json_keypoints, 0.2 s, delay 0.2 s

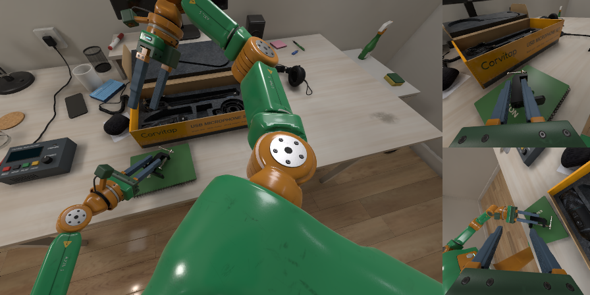R 390 -217 254, 5 70 -71, 15 -71 -69, 60. L 398 -155 61, 11 -90 -43, -99 -11 -2, 22. Camera 90 -62 518, 27 -46 -85, -86 -51 0
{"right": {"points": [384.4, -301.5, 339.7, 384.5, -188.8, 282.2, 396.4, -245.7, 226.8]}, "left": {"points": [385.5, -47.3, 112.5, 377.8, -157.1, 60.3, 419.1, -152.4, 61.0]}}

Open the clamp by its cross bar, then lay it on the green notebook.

{"right": {"points": [384.4, -301.8, 339.5, 384.4, -189.1, 282.0, 396.3, -245.9, 226.6]}, "left": {"points": [385.4, -48.2, 108.2, 388.4, -156.9, 56.2, 408.5, -154.6, 56.6]}}
